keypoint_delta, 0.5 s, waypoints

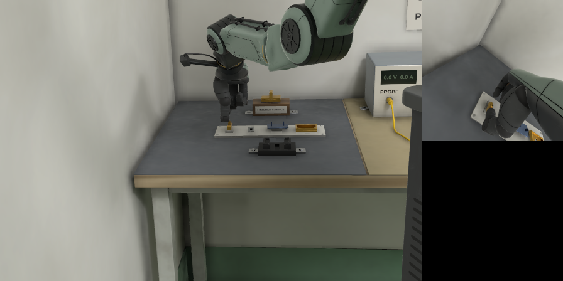R 20 442 1439, 0 100 0, 13 0 99, 18, tips 22 31 129, 23 82 131, 8 52 90, -13 48 80. Camera 1300, -2 33 95, 100 5 0

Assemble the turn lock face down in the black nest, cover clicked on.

R504522502500500505499500496t500500500i500500500m500500500r500500500
